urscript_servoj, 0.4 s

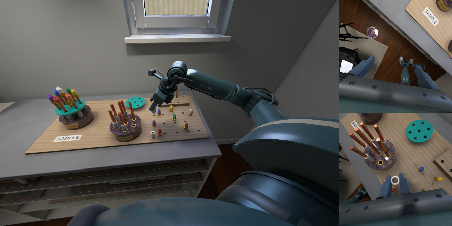R joints 61 56 -53 110 -105 76 9, 511 -208 157, 40 34 -85, 63 -78 -1, 19. L joints -33 130 38 86 123 -90 21, 466 367 296, 0 0 -100, 0 -100 0, 110. Torso joints 402. Base. Head -32 40. Camera 102 -45 490, 65 -40 -65, -52 -85 0
servoj([1.0713, 0.9786, -0.9194, 1.9283, -1.8271, 1.3215, 0.1570]) # right
rq_move(211) # right
servoj([-0.5845, 2.2775, 0.6685, 1.5034, 2.1435, -1.5675, 0.3589]) # left
rq_move(0) # left
set_torso([0.402])
set_base([0.000, 0.000, 0.0000])
set_head([-0.5517, 0.7038])

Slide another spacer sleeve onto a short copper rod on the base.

servoj([1.2426, 0.7143, -0.9644, 1.7730, -1.9380, 1.4590, 0.3474]) # right
rq_move(225) # right
set_base([0.000, 0.000, -0.0001])
